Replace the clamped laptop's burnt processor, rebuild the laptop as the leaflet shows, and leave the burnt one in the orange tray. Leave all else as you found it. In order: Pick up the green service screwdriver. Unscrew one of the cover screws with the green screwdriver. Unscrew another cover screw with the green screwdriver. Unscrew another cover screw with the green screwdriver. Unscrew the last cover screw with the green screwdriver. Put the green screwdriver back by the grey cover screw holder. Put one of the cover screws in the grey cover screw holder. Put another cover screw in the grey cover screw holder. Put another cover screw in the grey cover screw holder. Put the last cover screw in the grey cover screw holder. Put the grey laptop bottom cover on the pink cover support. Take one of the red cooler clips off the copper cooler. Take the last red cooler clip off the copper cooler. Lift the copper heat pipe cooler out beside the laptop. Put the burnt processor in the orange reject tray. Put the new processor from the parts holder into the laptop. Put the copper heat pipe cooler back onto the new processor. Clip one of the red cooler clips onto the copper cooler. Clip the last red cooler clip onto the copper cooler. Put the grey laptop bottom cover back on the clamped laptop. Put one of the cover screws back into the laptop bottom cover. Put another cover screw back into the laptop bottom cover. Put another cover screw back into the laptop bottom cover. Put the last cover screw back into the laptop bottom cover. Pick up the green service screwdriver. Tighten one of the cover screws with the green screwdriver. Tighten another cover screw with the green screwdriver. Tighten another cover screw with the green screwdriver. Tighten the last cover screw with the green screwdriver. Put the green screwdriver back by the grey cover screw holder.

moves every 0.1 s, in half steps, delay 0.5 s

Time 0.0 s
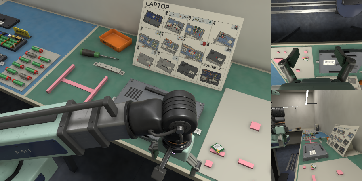C548 R517662328500600500412500547096e493612331

hold
B500504500
B500513500
B500525500
B501538500
B501549501
B500557501
B500563501
B501565500
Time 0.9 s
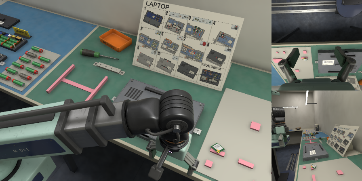C548 R514662330500600500412500547096e491612331

B501565500
B501562500
B501557501
B501548501
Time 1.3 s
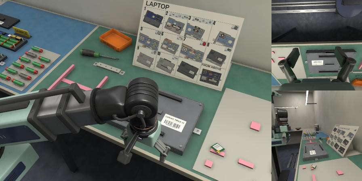C548 R498662339500600500412500547096e474612341

B501538500
B500526500
B500514500
hold
